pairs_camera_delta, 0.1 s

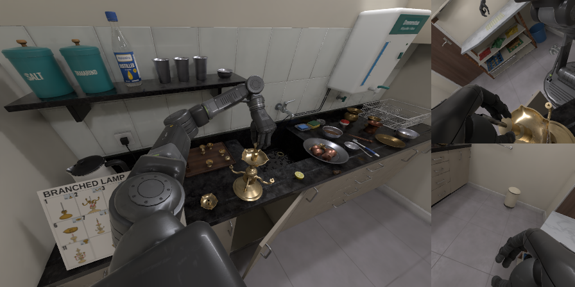R 487 745 -234, -9 55 83, 96 -18 23, 19, tips 15 30 124, 23 64 125, 7 64 125, -10 40 66, -22 39 59. L 170 3 586, 1 79 61, -40 -56 73, 17, tips 17 -31 124, 24 -63 126, 6 -63 125, -10 -42 57, -22 -41 52. Base. Head 57 38. Camera 664, 0 -79 -62

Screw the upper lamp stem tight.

R: position x=+0 y=+0 z=+0 rotation rx=+0.0 ry=+0.0 rz=+0.0 thumb thumb_x=+0 thumb_y=+0 thumb_z=+0 index index_x=+0 index_y=-1 index_z=+0 middle middle_x=+0 middle_y=+0 middle_z=-1 ring ring_x=+0 ring_y=+0 ring_z=+0 little little_x=+0 little_y=-1 little_z=-1 | L: position x=+0 y=+0 z=+0 rotation rx=+0.1 ry=-9.4 rz=-6.7 grip=+2 thumb thumb_x=+0 thumb_y=+1 thumb_z=+0 index index_x=+0 index_y=+0 index_z=+0 middle middle_x=+0 middle_y=-2 middle_z=+0 ring ring_x=+0 ring_y=+0 ring_z=+1 little little_x=+1 little_y=+1 little_z=+1 | base forward=+0 left=+0 turn_left=+0.0
